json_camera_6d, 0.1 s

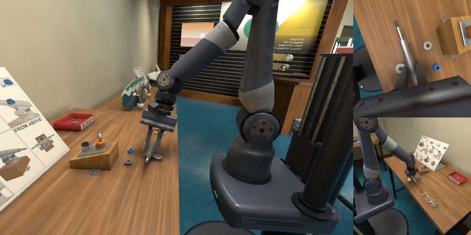R -85 101 567, -28 96 7, -96 -28 -8, 20. Base. Camera 323, 7 -94 -33
{"arm": {"position": [-0.085, 0.101, 0.567], "rotation": [0.055, 0.092, -0.994, -0.958, -0.277, -0.078], "gripper": 0.020}, "base": [0.000, 0.000, 0.000]}

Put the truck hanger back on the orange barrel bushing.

{"arm": {"position": [-0.083, 0.095, 0.565], "rotation": [0.055, 0.092, -0.994, -0.957, -0.278, -0.078], "gripper": 0.000}, "base": [0.000, 0.000, 0.000]}
